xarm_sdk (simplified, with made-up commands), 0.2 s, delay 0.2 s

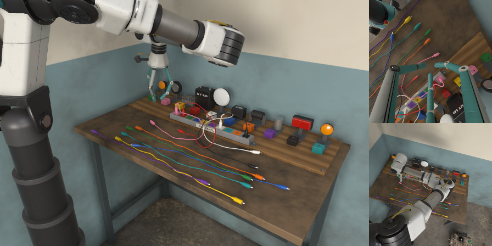R 521 -231 149, 10 12 -99, 97 -22 7, 26, tips 0 -20 199, 17 10 200, -17 10 199. Base. Camera -589 -516 608, 88 13 -46, 14 -99 -1
arm.set_servo_cartesian([521.1, -231.3, 149.0, 176.1, -7.9, 77.5])
arm.set_gripper_position(129)
arm.move_thumb(0.0, -19.6, 199.3)
arm.move_index(17.3, 9.8, 199.6)
arm.move_middle(-16.9, 9.6, 199.4)
base.move(0.0, 0.0, 0.0)

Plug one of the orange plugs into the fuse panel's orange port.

arm.set_servo_cartesian([482.5, -177.0, 82.6, 171.6, -14.2, 90.2])
arm.set_gripper_position(130)
arm.move_thumb(0.0, -19.4, 199.6)
arm.move_index(17.3, 10.2, 199.5)
arm.move_middle(-16.8, 10.2, 199.6)
base.move(-0.1, 0.1, 0.0)
